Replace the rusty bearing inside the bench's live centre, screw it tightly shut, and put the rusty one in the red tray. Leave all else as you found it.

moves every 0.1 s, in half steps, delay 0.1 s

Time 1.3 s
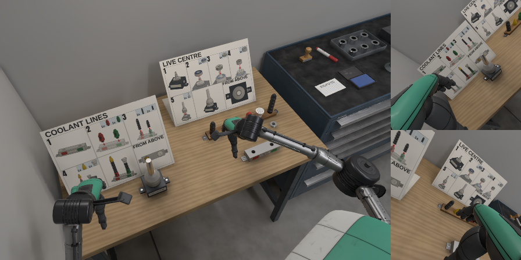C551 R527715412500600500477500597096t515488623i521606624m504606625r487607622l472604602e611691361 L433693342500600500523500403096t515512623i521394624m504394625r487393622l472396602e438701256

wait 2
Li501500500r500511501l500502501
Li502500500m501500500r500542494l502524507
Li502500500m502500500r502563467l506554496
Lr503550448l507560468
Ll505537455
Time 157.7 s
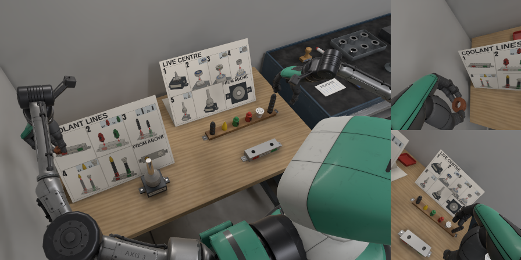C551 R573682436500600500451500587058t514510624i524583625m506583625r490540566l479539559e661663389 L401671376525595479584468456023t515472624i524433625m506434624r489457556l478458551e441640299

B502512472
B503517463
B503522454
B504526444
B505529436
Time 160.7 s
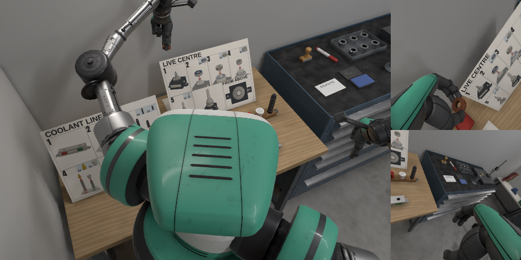C551 R614682382500600500546500589058t514510624i524583625m506583625r490540566l479539559e623663283 L469672494496595468509469406023t515472624i524433625m506434624r489457556l478458551e428640418

L432534460511474502500i498516494m500511496
L422538453513472504500
L411546449515468503500
L411548447515466505500t502472490i497516495
L409550445515464505500t503471489m500512495
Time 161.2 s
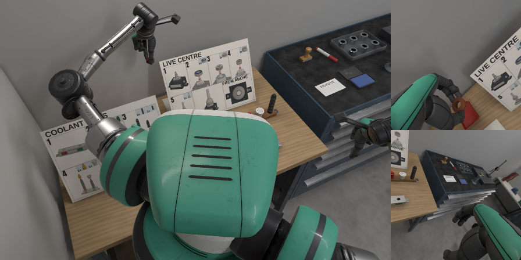C551 R614682382500600500546500589058t514510624i524583625m506583625r490540566l479539559e623663283 L449683482500598480536481408023t515472624i524434625m506434625r489457556l478458551e406651404

L409550445515464505500
L409552445515464505500
L411556449513464504500e456544423
L416566460510464500500
L424578475506462497500
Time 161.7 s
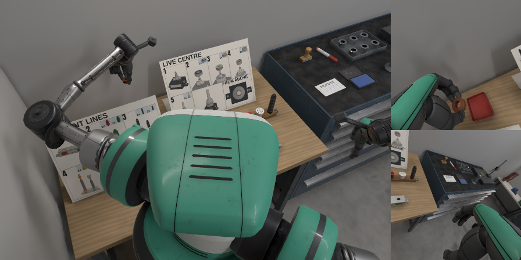C551 R614682382500600500546500589058t514510624i524583625m506583625r490540566l479539559e624663283 L426698470502600493563494423023t515472624i523433625m506434625r489457556l478458551e393662385

L436592493501462492500
L446600506496464489500
L453598512496468489500
L459588511496470489500e506504513
L467572510496474491500
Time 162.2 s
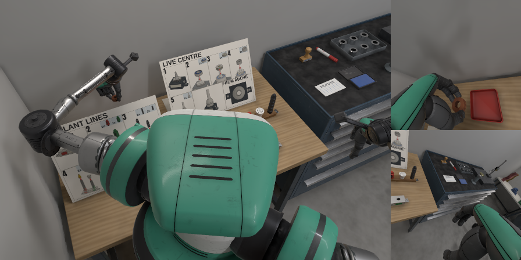C551 R614682382500600500546500589058t514510624i524583625m506583625r490540566l479539559e624663283 L413722471513599493583486446023t515472624i523433625m506434625r489457556l478458551e392663383

L475554509499480492500
L487530504
hold
L500498500500500500500
L500498498
hold
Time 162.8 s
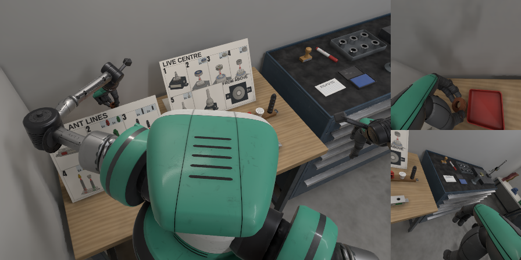C551 R615682382500600500546500589058t514510624i524583625m506583625r490540566l479539559e624663283 L410729472517598493587482454023t515472624i523433625m506434625r489457556l478458551e393663385

L504508501500498502500
L509522506499492504500
L516538511495488507500
L521550515494484511500
L526558518492482512500
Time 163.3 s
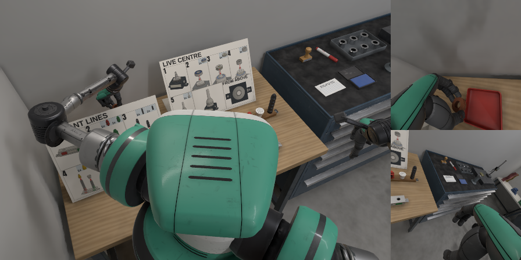C551 R614682382500600500546500589058t514510624i524583625m506583625r490540566l479539559e624663283 L412736474513599492591485461023t515472624i523433625m506434625r489457556l478458551e397660393

L528562519492480514500
L527562515492482512500
L524562512494484511500
L518558509495488507500
L509552504e536520530
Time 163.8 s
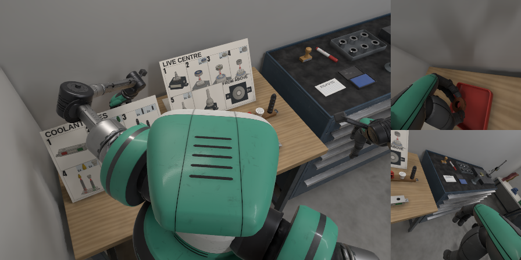C551 R615682382500600500546500589058t514510624i524583625m506583625r490540566l479539559e624663283 L418752478505599487597492475023t515472624i523433625m506434625r489457556l478458551e412659410

L502544502e519522513
L500538498e512522508
L500528500
L500522500
L500512500
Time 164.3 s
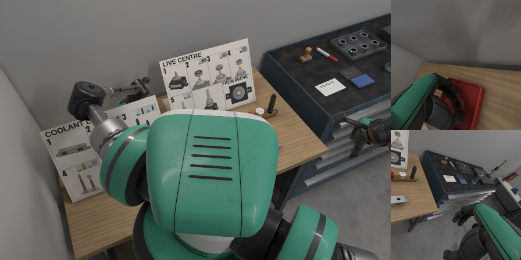C551 R614682382500600500546500589058t514510624i524583625m506583625r490540566l479539559e623663283 L419761478504599487597492476023t515472624i523433625m506434625r489457556l478458551e416663412

L500506498
hold
hold
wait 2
Lt501485496i499509497m500506498
L500500500500502500500t500499500i500500501m500501500
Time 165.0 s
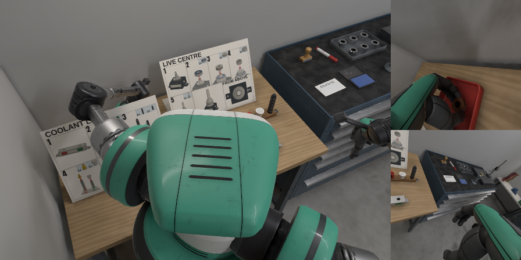C551 R615682382500600500546500589058t514510624i524583625m506583625r490540566l479539559e623663283 L419761478504599487597492476023t515472624i523434625m506434625r489457556l478458551e416663412

L500498500500504500500t500501500i500499500m500499500
L500498500500504500500t500501500i500498500m500498500
L500498500500504500500t500501500i500498500m500498500
L500494500t500502500i500497500m500497500
L500482500t500509500i500492500m500492500r500502504l501502502
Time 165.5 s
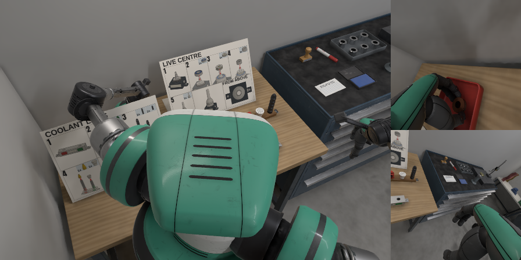C551 R614682382500600500546500589058t514510624i524583625m506583625r490540566l479539559e623663283 L419761478504599487596493473029t515475624i524431625m505432625r489457556l478458551e415663412

L498468500500498500500t500509500i500492500m501491500r500501503l501503503
L498450500r500502507l500502505
L493438497502500498500r500500504
L484422491504508491500r500500504l501500502
L472414483508516486500r500500502l501500502
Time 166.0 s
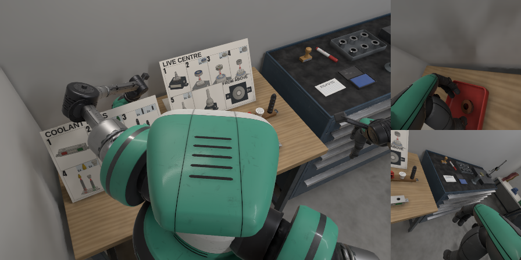C551 R615682382500600500546500589058t514510624i524583625m506583625r490540566l479539559e623663283 L418750477505599488596492473047t514484624i524423625m506422625r490459562l478461556e407660406

L468414479510520486500r500500502
L469424477510522486500l500500502
L474436480508520488500r500501501
L479450485504516489500r500501501l500500502
L489470494503510493500
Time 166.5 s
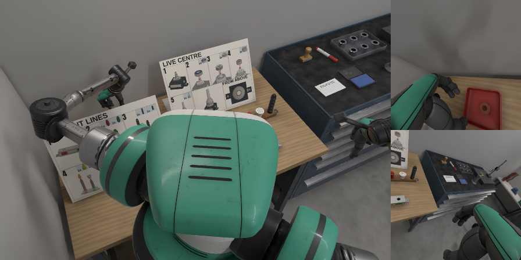C551 R614682382500600500546500589058t514510624i524583625m506583625r490540566l479539559e623663283 L411731473515599494588484456047t514484624i524422625m506422625r490459565l478461559e393659387

Lr500500501
Lr500500501
hold
hold
hold
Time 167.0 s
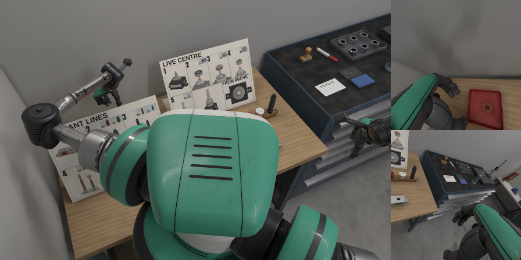C551 R614682382500600500546500589058t514510624i524583625m506583625r490540566l479539559e624663283 L410729472517598494587482454047t514484624i524422625m506422625r490459566l478461560e393659386

hold
hold
hold
hold
hold
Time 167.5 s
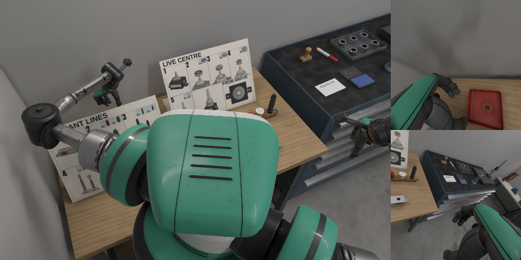C551 R614682382500600500546500589058t514510624i524583625m506583625r490540566l479539559e623663283 L410729472517598494587482454047t514484624i524422625m506422625r490459566l478461560e393659386

done
